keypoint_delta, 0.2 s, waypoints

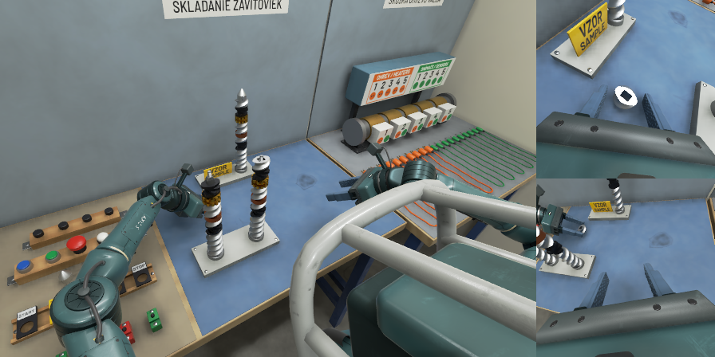R 223 506 567, -60 64 48, 63 0 78, 62. L -134 634 617, 50 65 57, 75 -1 -66, 62. Base. Camera 651, 5 64 76, 100 -7 0

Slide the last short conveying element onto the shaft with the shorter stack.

L501503501499499499499499499
